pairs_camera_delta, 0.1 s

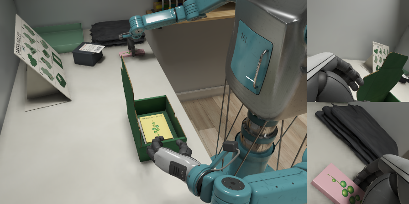R -118 -279 1486, 0 78 63, -26 -61 75, 44, tips 15 15 124, 21 74 125, 4 74 125. L 41 102 675, 2 -28 96, 100 9 0, 31, tips 15 -24 124, 21 -69 125, 4 -70 125. Base. Camera 722, -1 -78 -62

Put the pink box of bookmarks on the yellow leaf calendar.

R: position x=+0 y=-5 z=-4 grip=-15 thumb thumb_x=+1 thumb_y=+22 thumb_z=-4 index index_x=-1 index_y=-15 index_z=-3 middle middle_x=+0 middle_y=-8 middle_z=-2 | L: position x=+0 y=+0 z=+0 grip=+1 thumb thumb_x=+0 thumb_y=+0 thumb_z=+0 index index_x=+0 index_y=+0 index_z=+0 middle middle_x=+0 middle_y=+0 middle_z=+0 | base forward=+0 left=+0 turn_left=+0.0
